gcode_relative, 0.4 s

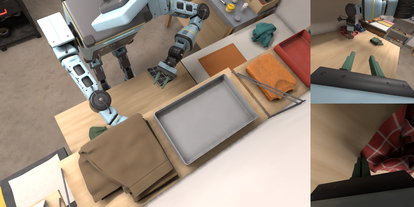R 668 -134 773, 4 1 -100, 68 -73 2, 2. L 400 110 931, 45 -82 -34, -87 -49 1, 43. Base. Camera 761 -284 1988, -24 27 -93, 54 83 10

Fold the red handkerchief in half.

T1 G91 G1 X2.6 Y-2.4 Z-0.9 A0.0 B0.0 C0.0 S0.6
